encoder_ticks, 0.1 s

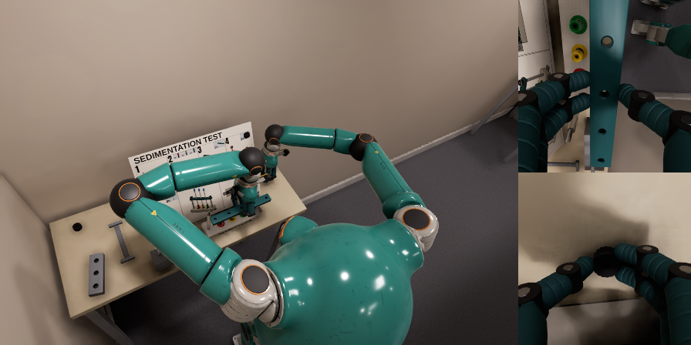R joints 86 34 -79 76 86 -80 -123, 513 -64 869, 0 0 -100, -100 -5 0, 17, tips 0 -17 145, 12 16 146, -12 17 147. L joints 94 61 -67 130 -78 91 -82, 313 124 1024, -1 1 -100, -99 -13 0, 21, tips 0 19 145, 12 -19 146, -12 -19 147. Torso joints 484. Base. Camera -137 381 1888, 52 -33 -79, -37 -92 14
3027,2432,1151,2917,3027,1137,651,17,0,-17,145,12,16,146,-12,17,147,3119,2736,1285,3530,1162,3078,1117,21,0,19,145,12,-19,146,-12,-19,147,484,0,0,2048

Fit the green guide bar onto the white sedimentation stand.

3026,2431,1151,2916,3027,1137,651,2,0,-8,142,12,9,144,-12,9,144,3117,2738,1285,3522,1161,3079,1108,6,0,3,139,12,-7,142,-12,-5,142,484,0,0,2048
